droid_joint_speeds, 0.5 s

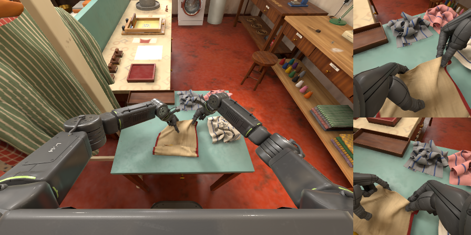R joints 42 23 -51 65 61 -66 44, 550 -94 862, -46 49 -74, 84 -4 -54, 0, tips 12 34 106, 20 41 105, 6 41 107, -8 36 47, -18 35 43. L joints 58 16 -89 61 76 -47 57, 525 -8 837, -47 -44 -76, -86 3 51, 56, tips 13 -5 104, 20 -74 105, 6 -74 105, -8 -34 55, -18 -33 50. Torso joints 838. Base. Head 0 54. Camera 128 -1 1498, 58 0 -82, 0 -100 0

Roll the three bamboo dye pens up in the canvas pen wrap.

[0.00, 0.00, 0.00, 0.00, 0.00, 0.00, 0.00, 1.00, 0.000, 0.000, 0.000, 0.000, 0.000, 0.000, 0.000, 0.000, 0.000, 0.000, 0.000, 0.000, 0.000, 0.000, 0.000, 0.04, 0.04, -0.03, 0.03, -0.04, -0.09, -0.03, 0.30, 0.000, 0.000, 0.000, 0.000, 0.000, 0.000, 0.000, 0.000, 0.000, 0.000, 0.000, 0.000, 0.000, 0.000, 0.000, 0.000, 0.000, 0.000, 0.000, 0.00, 0.00]
